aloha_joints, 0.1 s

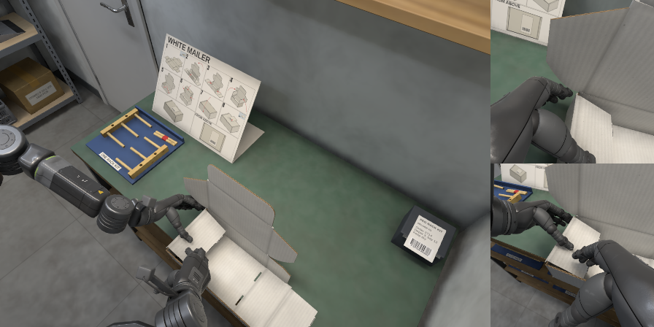R joints 70 58 -68 129 65 -58 80, 405 -87 106, -17 56 -81, 99 11 -13, 96, tips 15 -12 123, 21 105 125, 4 107 125, -12 107 122, -28 104 102. L joints 94 29 -107 108 31 -53 151, 537 -21 73, 22 -71 -66, -90 -42 15, 96, tips 16 9 122, 21 -102 125, 4 -106 125, -13 -107 121, -28 -103 103. Torso joints 268. Base. Camera 332 -366 862, 46 38 -81, 64 -77 0
[1.642, 0.507, -1.870, 1.891, 0.545, -0.933, 2.632, 1.00, 0.016, 0.009, 0.122, 0.021, -0.102, 0.125, 0.004, -0.106, 0.125, -0.013, -0.107, 0.121, -0.028, -0.103, 0.103, 1.216, 1.007, -1.190, 2.251, 1.139, -1.013, 1.389, 1.00, 0.015, -0.012, 0.123, 0.021, 0.105, 0.125, 0.004, 0.107, 0.125, -0.012, 0.107, 0.122, -0.028, 0.104, 0.102, 0.268, 0.000, 0.000, 0.000]

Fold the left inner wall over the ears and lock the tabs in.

[1.636, 0.505, -1.873, 1.886, 0.534, -0.934, 2.634, 1.00, 0.013, 0.007, 0.123, 0.021, -0.106, 0.124, 0.004, -0.107, 0.125, -0.013, -0.107, 0.121, -0.028, -0.104, 0.102, 1.158, 0.988, -1.210, 2.253, 1.042, -0.979, 1.441, 1.00, 0.015, -0.012, 0.123, 0.021, 0.106, 0.124, 0.004, 0.107, 0.125, -0.013, 0.108, 0.121, -0.028, 0.104, 0.102, 0.268, 0.000, 0.000, 0.000]
